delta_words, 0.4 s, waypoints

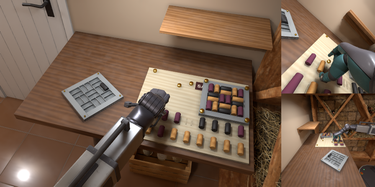R 50 806 627, 2 99 13, 26 -13 96, 39, tips 15 8 122, 15 87 123, 6 36 86, -8 31 78, -18 32 70. Base. Camera 1725, 0 75 66, 100 0 0

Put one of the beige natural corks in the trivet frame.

R left 1 down 1 away 1 tipaway 0 open 1t500500500i500500500m500500500r500500500l500501501 B500500500
